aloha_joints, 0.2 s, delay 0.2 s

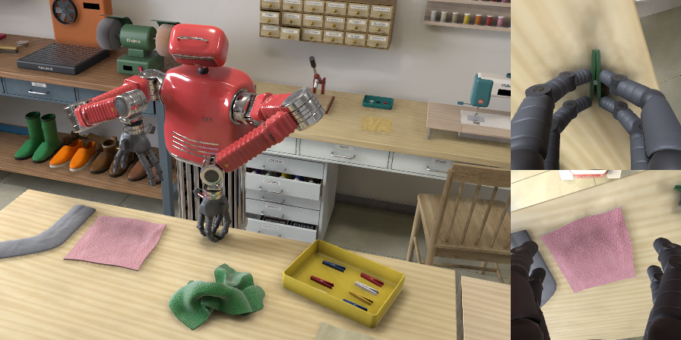R joints 93 6 -65 88 88 -114 -8, 470 40 204, 0 0 -100, 0 100 0, 126, tips 18 -74 147, 18 74 147, -18 74 147, -18 -74 147. L joints -45 133 29 126 97 -53 47, 398 276 15, 0 1 -100, -96 27 0, 7, tips 18 11 146, 18 -12 146, -18 -13 146, -18 12 146. Torso joints 398. Camera 1613 1100 1074, -76 -43 -49, -50 87 2
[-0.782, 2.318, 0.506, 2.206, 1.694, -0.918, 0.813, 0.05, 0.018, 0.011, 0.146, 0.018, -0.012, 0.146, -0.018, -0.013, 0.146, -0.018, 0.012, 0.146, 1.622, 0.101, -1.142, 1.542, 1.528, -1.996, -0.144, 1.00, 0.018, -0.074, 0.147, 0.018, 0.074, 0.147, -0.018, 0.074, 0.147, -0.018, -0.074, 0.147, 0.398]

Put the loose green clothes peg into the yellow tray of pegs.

[-0.676, 2.292, 0.528, 2.218, 1.801, -1.003, 0.770, 0.00, 0.018, 0.003, 0.143, 0.018, 0.000, 0.142, -0.018, 0.001, 0.141, -0.018, -0.001, 0.141, 1.622, 0.101, -1.142, 1.542, 1.528, -1.996, -0.145, 1.00, 0.018, -0.074, 0.147, 0.018, 0.074, 0.147, -0.018, 0.074, 0.147, -0.018, -0.074, 0.147, 0.398]
